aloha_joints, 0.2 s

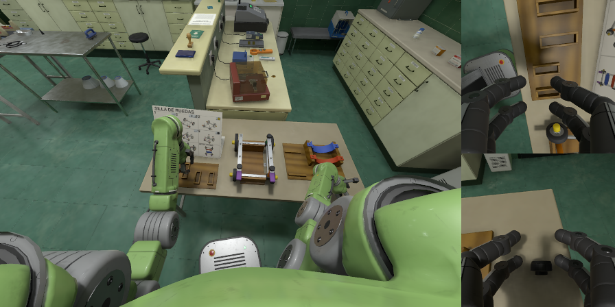R joints 45 -16 69 18 110 68 -22, 297 -646 28, -23 -70 -68, -95 31 0, 41, tips 18 -28 146, 18 28 147, -18 29 147, -18 -29 147. L joints -7 -15 68 64 109 161 -84, 480 145 187, 0 0 -100, 94 -34 0, 29, tips 19 22 147, 18 -23 147, -18 -22 146, -18 23 147. Torso joints 807. Base. Head -8 56. Camera 103 -11 814, 55 -8 -83, -14 -99 0
[-0.127, -0.256, 1.182, 1.125, 1.897, 2.810, -1.461, 0.23, 0.019, 0.022, 0.147, 0.018, -0.023, 0.147, -0.018, -0.022, 0.146, -0.018, 0.023, 0.147, 0.784, -0.284, 1.210, 0.314, 1.927, 1.185, -0.386, 0.32, 0.018, -0.028, 0.146, 0.018, 0.028, 0.147, -0.018, 0.029, 0.147, -0.018, -0.029, 0.147, 0.807, 0.000, 0.000, 0.000, -0.140, 0.979]

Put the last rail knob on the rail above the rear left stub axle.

[-0.127, -0.257, 1.182, 1.126, 1.897, 2.810, -1.461, 0.23, 0.019, 0.022, 0.147, 0.018, -0.023, 0.146, -0.018, -0.022, 0.146, -0.018, 0.023, 0.147, 0.853, -0.263, 1.282, 0.265, 2.131, 1.196, -0.578, 0.33, 0.018, -0.028, 0.147, 0.018, 0.029, 0.147, -0.018, 0.029, 0.146, -0.018, -0.029, 0.147, 0.807, 0.000, 0.000, 0.000, -0.138, 0.979]
